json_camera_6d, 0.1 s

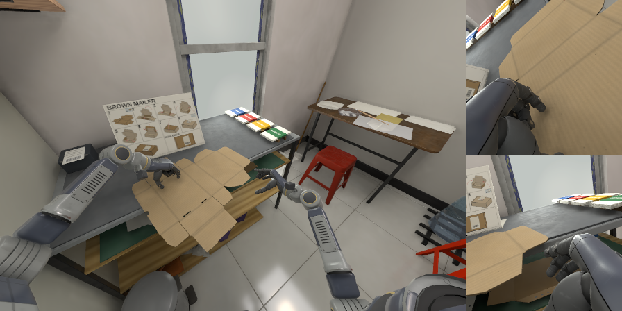R 112 116 713, -80 27 53, 8 -84 54, 80, tips 15 -7 124, 21 102 125, 4 74 125, -12 74 122, -27 73 109. L -277 112 683, 3 77 64, -71 47 -53, 41, tips 16 -8 124, 15 -85 126, 6 -44 74, -10 -40 66, -21 -39 60. Base. Camera 1353, 0 -79 -62
{"right": {"position": [0.112, 0.116, 0.713], "rotation": [-0.589, -0.476, -0.653, 0.077, -0.837, 0.541], "gripper": 0.080, "thumb": [0.015, -0.007, 0.124], "index": [0.021, 0.102, 0.125], "middle": [0.004, 0.074, 0.125], "ring": [-0.012, 0.074, 0.122], "little": [-0.027, 0.073, 0.109]}, "left": {"position": [-0.277, 0.112, 0.683], "rotation": [0.707, 0.436, -0.557, -0.707, 0.471, -0.528], "gripper": 0.041, "thumb": [0.016, -0.008, 0.124], "index": [0.015, -0.085, 0.126], "middle": [0.006, -0.044, 0.074], "ring": [-0.010, -0.040, 0.066], "little": [-0.021, -0.039, 0.060]}, "base": [0.000, 0.000, 0.000]}

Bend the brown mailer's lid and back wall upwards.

{"right": {"position": [0.117, 0.128, 0.708], "rotation": [-0.522, -0.610, -0.596, 0.186, -0.764, 0.618], "gripper": 0.078, "thumb": [0.015, -0.007, 0.125], "index": [0.021, 0.104, 0.125], "middle": [0.004, 0.069, 0.125], "ring": [-0.012, 0.069, 0.122], "little": [-0.027, 0.068, 0.109]}, "left": {"position": [-0.276, 0.118, 0.687], "rotation": [0.707, 0.433, -0.559, -0.706, 0.482, -0.519], "gripper": 0.039, "thumb": [0.019, -0.011, 0.125], "index": [0.015, -0.085, 0.126], "middle": [0.006, -0.044, 0.075], "ring": [-0.010, -0.040, 0.067], "little": [-0.021, -0.040, 0.060]}, "base": [0.000, 0.000, 0.000]}
